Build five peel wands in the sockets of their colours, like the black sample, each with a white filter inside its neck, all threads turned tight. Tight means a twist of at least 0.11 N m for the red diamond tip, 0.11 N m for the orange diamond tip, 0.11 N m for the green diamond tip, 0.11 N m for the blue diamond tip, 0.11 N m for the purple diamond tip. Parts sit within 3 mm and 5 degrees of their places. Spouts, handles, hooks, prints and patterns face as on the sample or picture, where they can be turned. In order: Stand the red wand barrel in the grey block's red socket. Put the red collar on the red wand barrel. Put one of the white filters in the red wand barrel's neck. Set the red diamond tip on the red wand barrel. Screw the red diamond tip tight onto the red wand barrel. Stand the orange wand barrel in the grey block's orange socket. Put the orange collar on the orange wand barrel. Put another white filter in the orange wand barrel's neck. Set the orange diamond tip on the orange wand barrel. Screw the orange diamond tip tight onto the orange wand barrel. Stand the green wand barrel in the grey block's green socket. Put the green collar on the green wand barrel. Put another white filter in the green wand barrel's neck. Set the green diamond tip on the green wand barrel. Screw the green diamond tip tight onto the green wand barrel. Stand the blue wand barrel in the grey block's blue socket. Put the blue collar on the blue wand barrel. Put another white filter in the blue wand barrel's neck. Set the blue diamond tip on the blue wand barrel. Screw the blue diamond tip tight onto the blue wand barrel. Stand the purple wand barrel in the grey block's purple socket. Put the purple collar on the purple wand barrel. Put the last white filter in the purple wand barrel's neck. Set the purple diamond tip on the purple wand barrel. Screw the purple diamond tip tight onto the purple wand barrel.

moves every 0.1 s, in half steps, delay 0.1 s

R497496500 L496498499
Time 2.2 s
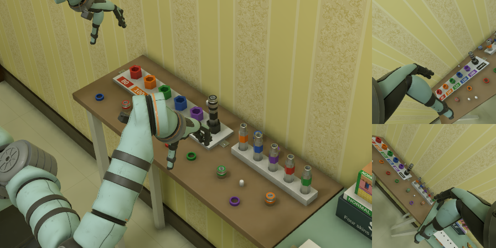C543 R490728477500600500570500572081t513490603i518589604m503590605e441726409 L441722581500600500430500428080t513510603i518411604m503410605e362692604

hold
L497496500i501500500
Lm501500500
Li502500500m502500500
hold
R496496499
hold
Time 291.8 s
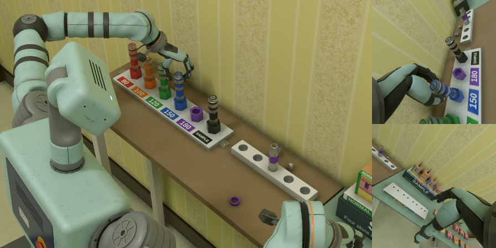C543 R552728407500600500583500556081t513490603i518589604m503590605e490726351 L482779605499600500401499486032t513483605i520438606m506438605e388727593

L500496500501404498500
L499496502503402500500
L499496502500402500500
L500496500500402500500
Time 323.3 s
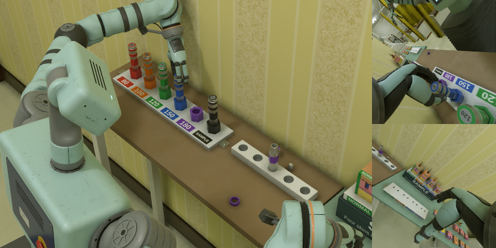C543 R552728408500600500583500556081t513490603i518589604m503590605e490726351 L483778605500600500463500593038t515486604i520435605m504435605e412736595

L512462484500476500500
L526466469498468499500
L542474449498464499500
L555482434500464500500
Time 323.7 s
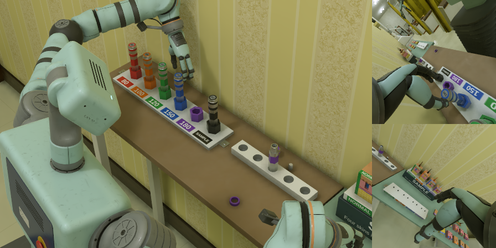C543 R552728408500600500583500556081t513490603i518589604m503590605e490726351 L486771601500600500447500585053t513493604i520428605m505428605e409733595

L563490427500466500500
L565494424498466499500
L565498424498464499500
L565498424501464498500
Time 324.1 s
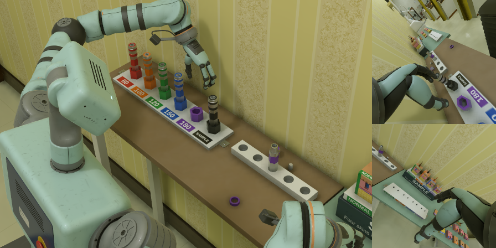C543 R552728407500600500583500556081t513490603i518589604m503590605e490726351 L497769588499600500429499570053t513494604i520428605m505428605e412732595

L564500426501464498500
L564502423498464499500
L564504423498464499500
L565504424501466498500
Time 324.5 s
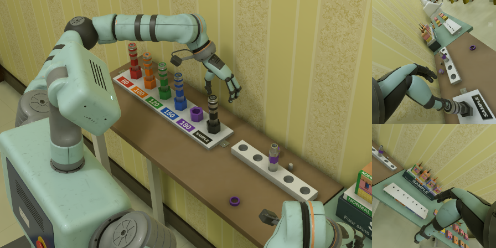C543 R552728407500600500583500556081t513490603i518589604m503590605e490726351 L514770570499600500411499545053t513494604i520428605m505428605e422730593

L566506427501466498500e576478470
L564508426501464498500
L564508426501464498500
L564508426500464497500
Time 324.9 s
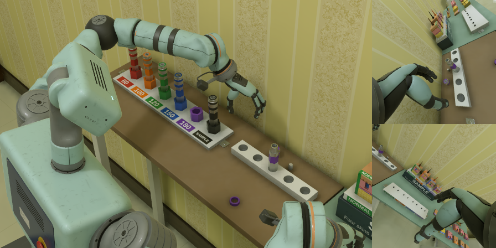C543 R552728407500600500583500556081t513490603i518589604m503590605e490726352 L528772553499600500402499520053t513494604i520428605m505428605e438726587

L556510432501464498500
L547512445501464498500
L535512461501470498500
L522510474500476500500
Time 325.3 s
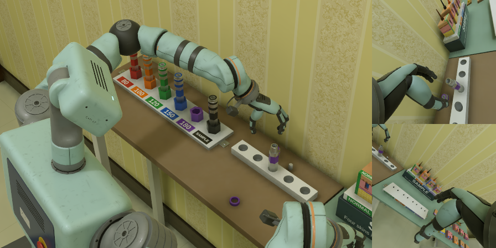C543 R552728407500600500583500556081t513490603i518589604m503590605e490726352 L541774539500600500400500494053t513494604i520428605m505428605e453723575

L510510487500484500500
L502510494501492498500
L498506499501496498500
hold
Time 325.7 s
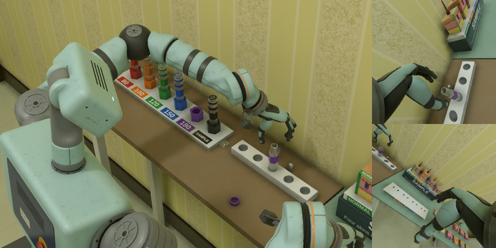C543 R552728407500600500583500556081t513490603i518589604m503590605e490726352 L545777535500600500402500481053t513494604i520428605m505428605e459723570

hold
L496496499
hold
L497504500t499494500i500506500m500505500
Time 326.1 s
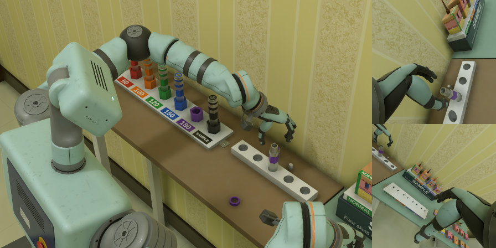C543 R552728407500600500583500556081t513490603i518589604m503590605e490726352 L545777535500600500402500480053t513494604i520428605m505428605e459723570

L497518500t499488500i500511500m500511500
L494534501t500487500i500512500m500512500
L494548501t500489500i500512500m500512500
L494552501t500490500i500512500m500512500
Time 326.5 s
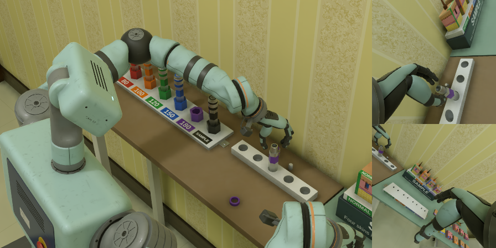C543 R552728407500600500583500556081t513490603i518589604m503590605e490726352 L545782535500600500402500480035t512485605i520437605m505436605e459726570

L496548499t500490500i500511500m500512500
L496538499t500491500i500506500m500505500
L497526500t500500499i499502500m500500499
L497514500t501497498i499504498m500499499
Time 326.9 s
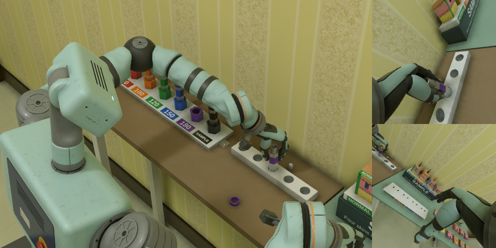C543 R552728407500600500583500556081t513490603i518589604m503590605e490726352 L544793535500600500402500480016t512476605i521446606m505448605e460732570

Lt501493497i498507497m500502499
Lt502491498
Lm500503499
hold
hold
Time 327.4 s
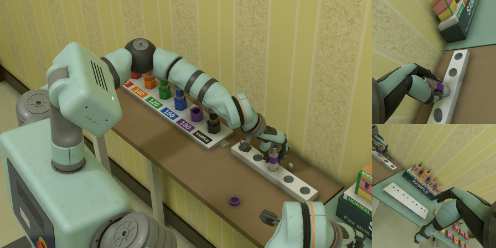C543 R552728407500600500583500556081t513490603i518589604m503590605e490726352 L544795535500600500402500480016t512476604i520447605m505448604e460734570

L497492500
L497482500
L496466502
L493452502
L479446511e483462512
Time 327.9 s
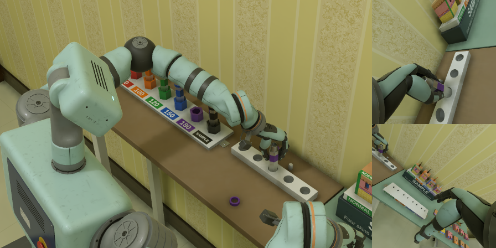C543 R552728407500600500583500556081t513490603i518589604m503590605e490726352 L544793535500600500402500480016t512476604i520447605m505449604e460732571

L462444524
L439446537
L421452551
L415460559
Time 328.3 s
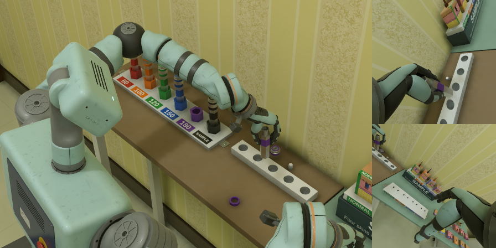C543 R552728407500600500583500556081t513490603i518589604m503590605e490726351 L537780539501600500402501480016t512476604i520447605m505449604e452723577

L413464562
L412468563
L413472565
L417476570
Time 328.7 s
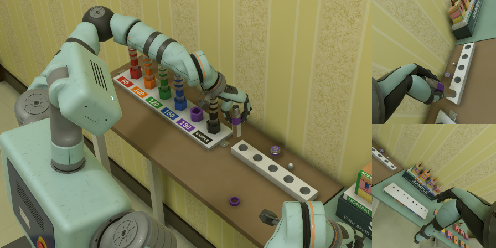C543 R552728407500600500583500556081t513490603i518589604m503590605e490726351 L519773553501600500402501480016t512476604i520447605m505449604e432718588

L420478572
L424484578
L427492583
L442504586
